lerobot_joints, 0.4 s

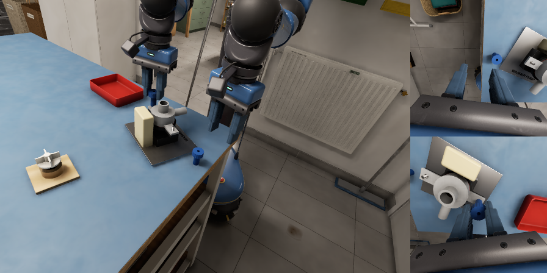R joints -21 26 77 0 -104 -167, 558 -31 116, 0 0 -100, 14 -99 0, 26. L joints -2 34 69 0 -103 166, 630 192 137, 0 0 -100, -28 -96 0, 42. Torso joints 804. Base. Camera 1025 274 418, -76 -23 -61, -41 90 17
{"right_j1.pos": -21.1, "right_j2.pos": 26.3, "right_j3.pos": 77.5, "right_j4.pos": 0.1, "right_j5.pos": -103.7, "right_j6.pos": -167.0, "right_grip.pos": 28, "left_j1.pos": -2.5, "left_j2.pos": 33.7, "left_j3.pos": 69.0, "left_j4.pos": -0.1, "left_j5.pos": -102.6, "left_j6.pos": 166.3, "left_grip.pos": 44, "t1.pos": 804.5, "forward.pos": 0.0, "left.pos": 0.0, "turn_left.pos": 0.0}

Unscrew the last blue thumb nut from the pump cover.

{"right_j1.pos": -18.3, "right_j2.pos": 27.1, "right_j3.pos": 78.8, "right_j4.pos": 0.1, "right_j5.pos": -105.9, "right_j6.pos": -167.3, "right_grip.pos": 17, "left_j1.pos": -7.3, "left_j2.pos": 32.5, "left_j3.pos": 71.2, "left_j4.pos": -0.1, "left_j5.pos": -103.6, "left_j6.pos": 164.7, "left_grip.pos": 44, "t1.pos": 804.4, "forward.pos": 0.0, "left.pos": 0.0, "turn_left.pos": 0.0}
